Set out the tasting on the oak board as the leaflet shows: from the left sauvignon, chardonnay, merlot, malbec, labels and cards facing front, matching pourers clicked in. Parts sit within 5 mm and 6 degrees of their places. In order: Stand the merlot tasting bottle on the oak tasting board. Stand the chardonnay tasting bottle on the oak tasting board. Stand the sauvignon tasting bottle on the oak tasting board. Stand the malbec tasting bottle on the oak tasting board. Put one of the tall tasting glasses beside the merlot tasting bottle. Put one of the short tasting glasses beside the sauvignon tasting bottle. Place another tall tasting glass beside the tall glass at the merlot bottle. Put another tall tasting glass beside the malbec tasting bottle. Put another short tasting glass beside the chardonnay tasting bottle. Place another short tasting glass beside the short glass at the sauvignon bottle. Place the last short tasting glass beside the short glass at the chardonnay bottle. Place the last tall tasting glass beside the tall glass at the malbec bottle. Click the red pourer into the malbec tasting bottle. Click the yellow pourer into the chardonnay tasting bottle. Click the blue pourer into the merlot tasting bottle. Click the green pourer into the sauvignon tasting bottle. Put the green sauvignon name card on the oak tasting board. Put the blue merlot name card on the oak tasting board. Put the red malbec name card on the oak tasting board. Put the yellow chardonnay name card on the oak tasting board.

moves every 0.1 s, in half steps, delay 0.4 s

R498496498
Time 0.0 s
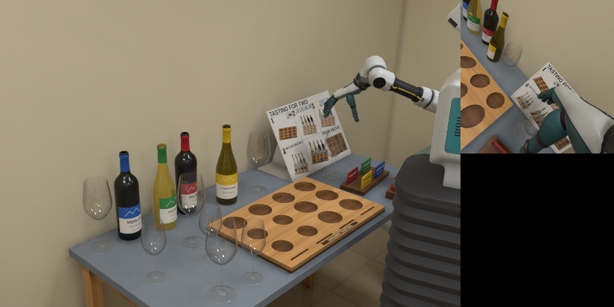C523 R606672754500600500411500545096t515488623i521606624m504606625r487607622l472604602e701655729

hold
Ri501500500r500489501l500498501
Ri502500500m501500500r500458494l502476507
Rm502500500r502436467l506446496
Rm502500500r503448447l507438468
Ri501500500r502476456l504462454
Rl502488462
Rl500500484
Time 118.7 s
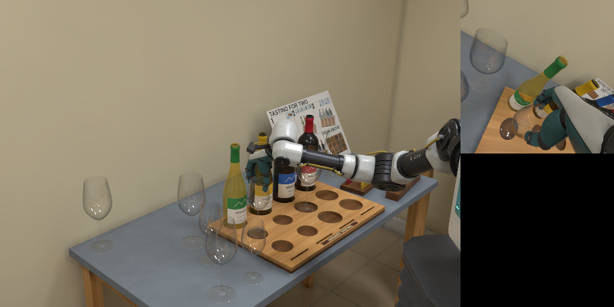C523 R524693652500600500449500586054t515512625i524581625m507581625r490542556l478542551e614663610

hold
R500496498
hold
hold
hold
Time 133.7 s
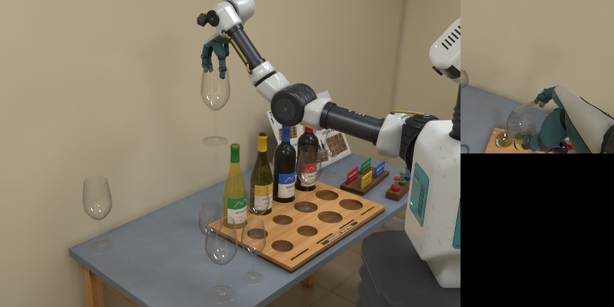C523 R490604659500600500449500586067t515505625i524587625m507588625r490542556l478542551e544609595

B493517438
B492518432
B492519428
B492519429
B492518432
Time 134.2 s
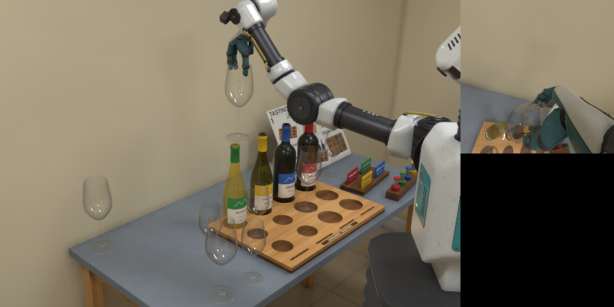C523 R513604669500600500460500592067t515505625i524587625m507588625r490542556l478542551e557609599

B493516440
B494514448
B495511459
B497507474
B499503489
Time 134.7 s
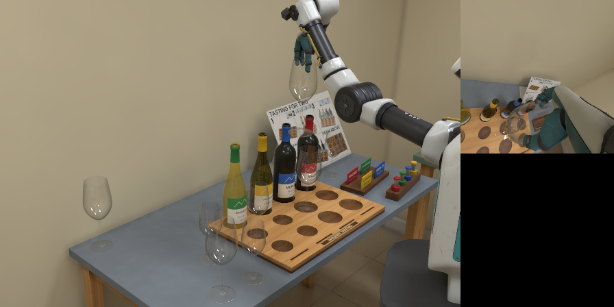C523 R563603679500600500485500599067t515505625i524587625m507588625r490542556l478542551e588609601

hold
R498498500500500498500
hold
hold
hold
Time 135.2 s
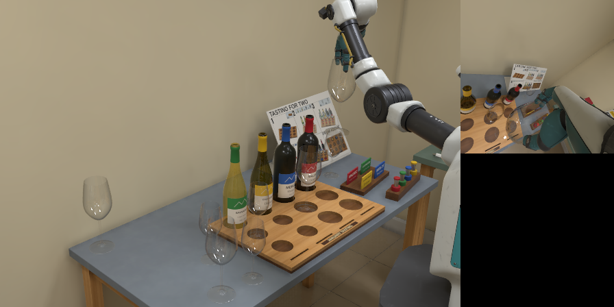C523 R589603679499600500499500600067t515505625i524587625m507588625r490542556l478542551e603609598

hold
hold
hold
R502504496
R503512494
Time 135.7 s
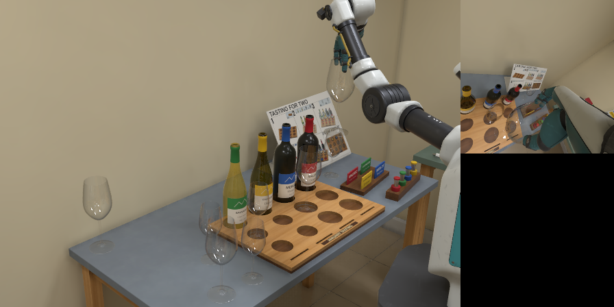C523 R588604680500600500498500600067t515505625i524587625m507588625r490542556l478542551e603609598

R503532494
R502548496
R502572496
R502584496
R502596496
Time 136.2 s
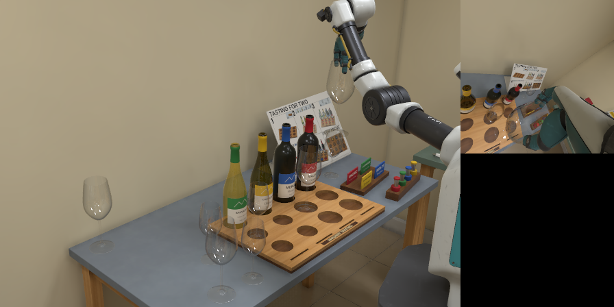C523 R588605680500600500498500600067t515505625i524587625m507588625r490542556l478542551e603611599

R502596496
R502598496
R500600496
R500600496
R500598496
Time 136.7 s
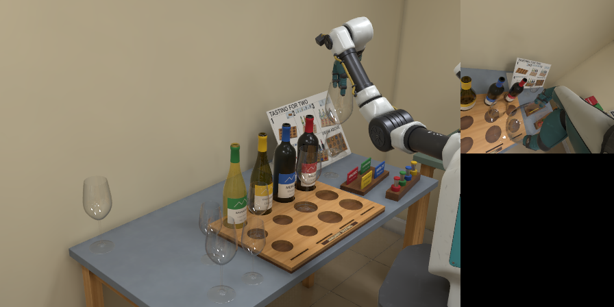C523 R588625680501600500498500600067t515505625i524587625m507588625r490542556l478542551e610630601

R502596496
R502594496
R502578496
R500562496
R500540496
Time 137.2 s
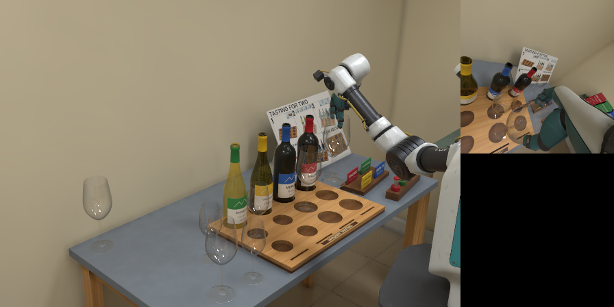C523 R588651680501600500498500600067t515505625i524587625m507588625r490542556l478542551e624649599

R500524496
hold
hold
hold
hold
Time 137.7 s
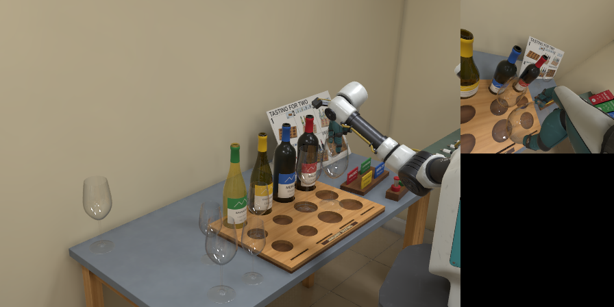C523 R588671680500600500498500600067t515505625i524587625m507588625r490542556l478542551e631657595

hold
hold
hold
R500494498
hold
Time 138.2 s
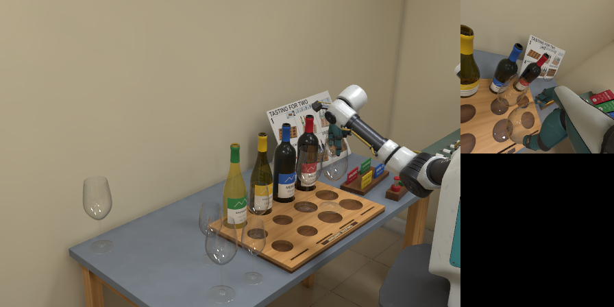C523 R588673680500600500498500600067t515505625i524587625m507588625r490542556l478542551e632658595

hold
hold
R502500496
R502508498
R502520498
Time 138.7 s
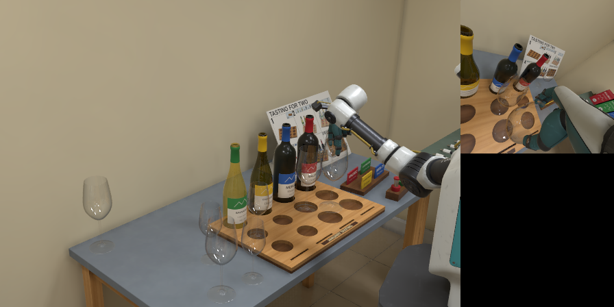C523 R588672680500600500498500600067t515505625i524587625m507588625r490542556l478542551e632658595

R502530498
R502532498
R502530498
R500524498
R500520496
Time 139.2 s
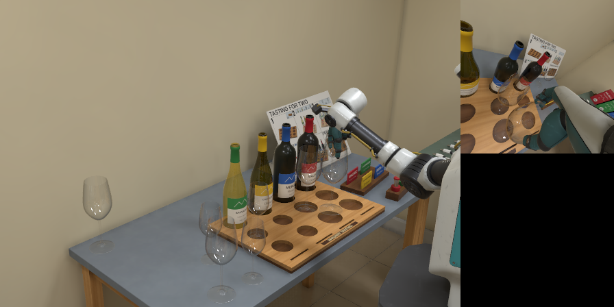C523 R589676680500600500498500600067t515505625i524587625m507588625r490542556l478542551e632659595

R500514496
R500510496
R500504496
hold
hold
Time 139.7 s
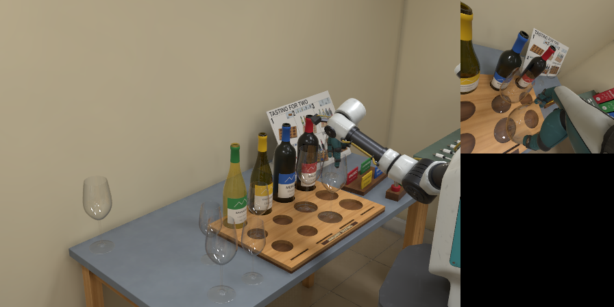C523 R589684680500600500498500600067t515505625i524587625m507588625r490542556l478542551e633662593

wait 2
Rt500515500i500492500m499493499
Rt500501500i500499500m500499500
Rt500498500i500502500m500502500
Rt500496500i500505500m500504500
Rt500491500i500511500m500511500r500499502l500499501
Rt500487499i499515500m500516500r500497503l501497503
Rt500491499i499510500m500511500r500499506l500499504
Rm500504500l500499503
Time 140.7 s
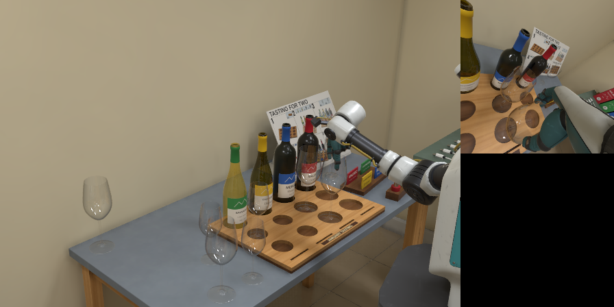C523 R589685680500600500498500600071t515503625i524589625m506589625r490542556l478542551e634662593

Rr500500504l500501504
Rr500500502l501499504
R500492496r500500502l501499504
R500482496r500500502
R500466496r500500502
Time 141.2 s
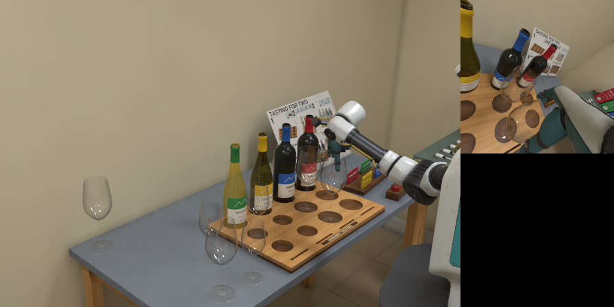C523 R589685680500600500498500600096t515490624i523603625m506604626r490540562l478540555e634662593

R498450496r500500502
R487444489500502500500
R470448477500506500500
R446458462500510500500
R427468450500514500500
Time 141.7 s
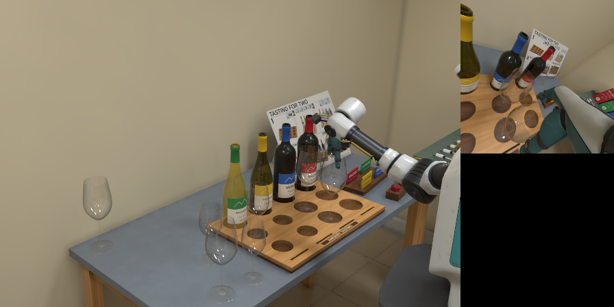C523 R588681680500600500498500600096t515490624i523603625m506603626r490540565l479539559e633661593

R414476443500516500500
R410484440500518500500
R418488443500516500500
R429492450500514500500
R448494462500510500500
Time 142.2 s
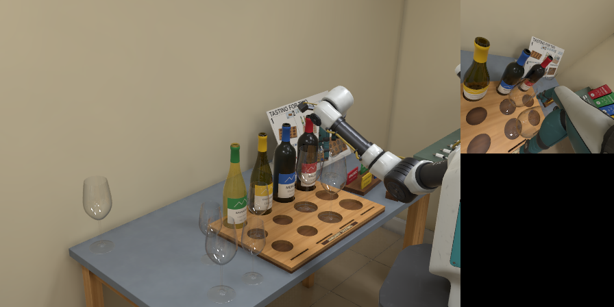C523 R576671672500600500506500600096t515490624i523603625m506603626r490540566l479539559e621660592

R465496474500506500500
R482496484500504500500
hold
hold
hold
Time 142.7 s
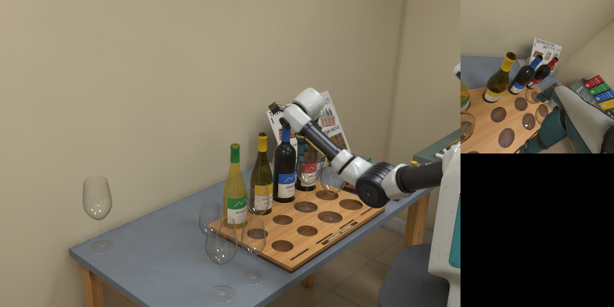C523 R558670661500600500518500598096t515490624i523603625m506603626r490540566l479539559e600659582

B499499502
B497497508
B493493516
B489488525
B486484533
B482481541
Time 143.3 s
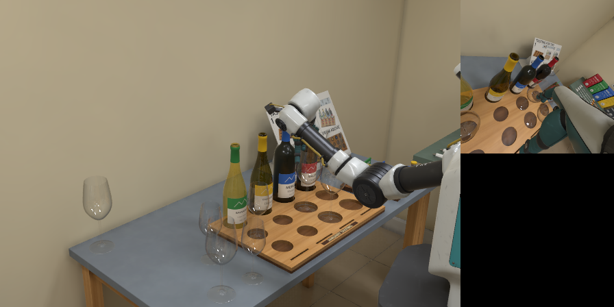C523 R556670660500600500520500598096t515490624i523603625m506603626r490540566l479539559e597659581

B479478548
B477475554
B475472561
B473469565
B471467569
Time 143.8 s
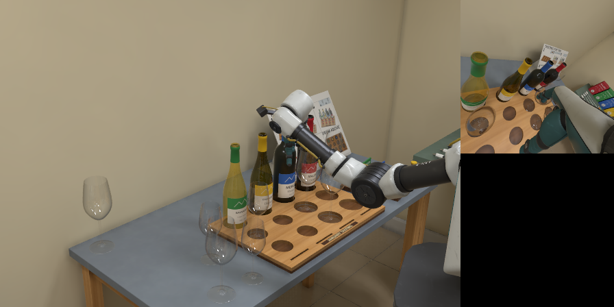C523 R547670655500600500509500600096t515490624i523603625m506603626r490540566l479539559e597659581

B470466572
B469464575
B469464576
B469463577
B469464575
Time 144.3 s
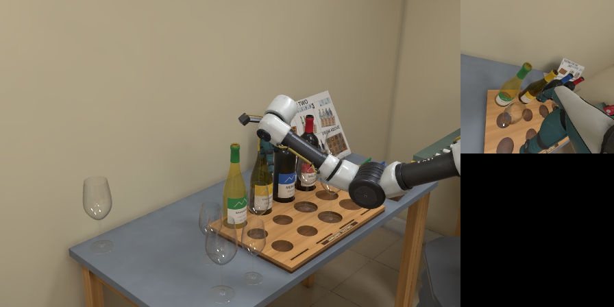C523 R528670641500600500486500599096t515490624i523603625m506603626r490540566l479539559e594659581

B469464575
B470466572
B472468569
B474470564
B475472559
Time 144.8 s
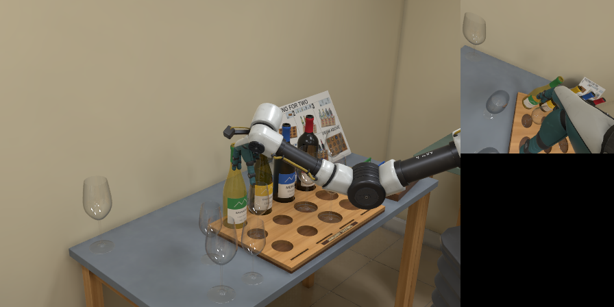C523 R511670619500600500458500591096t515490624i523603625m506603626r490540566l479539559e590659580

B478476553
B481479546
B484483537
B487486530
B490490522
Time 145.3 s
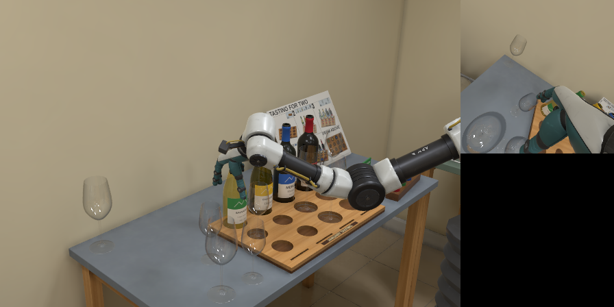C523 R501670596500600500436500577096t515490624i523603625m506603626r490540566l479539559e588659578

B494494514
hold
hold
hold
R499498492
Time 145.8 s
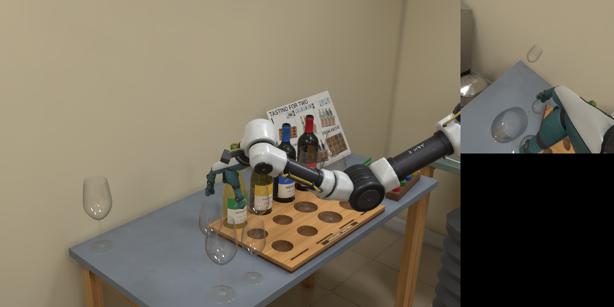C523 R498670583500600500426500568096t515490624i523603625m506603626r490540566l479539559e587659577

R497500488500498500500
R494512479
R494522477500496500500
R496526481
R499520490
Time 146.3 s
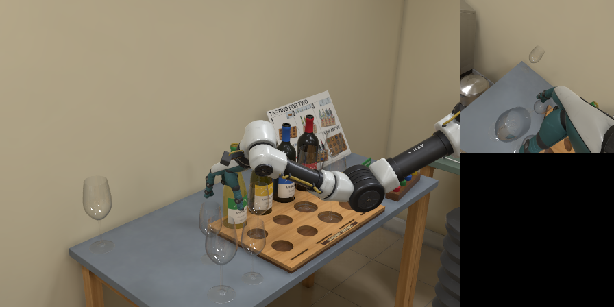C523 R498670581500600500426500567096t515490624i523603625m506603626r490540566l479539559e587659576

R502510496
hold
R504496500
hold
hold
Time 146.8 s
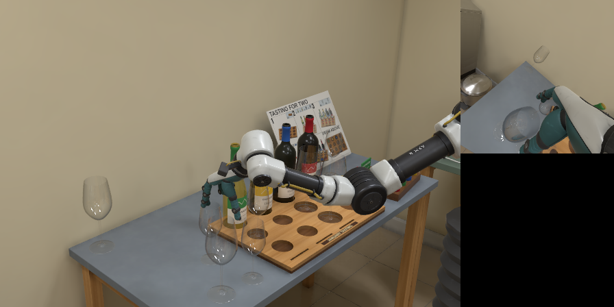C523 R496675577501600500424500565096t515490624i523603625m506603626r490540566l479539559e588659573

R504504502
R504512504
R503528506
R503540506
R504540504
R504530500
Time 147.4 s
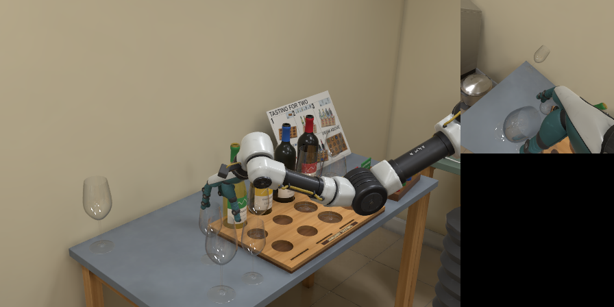C523 R496676577500600500424500565096t515490624i523603625m506603626r490540566l479539559e588660574

R504520498
R504512498
R502506500
R502500500
hold
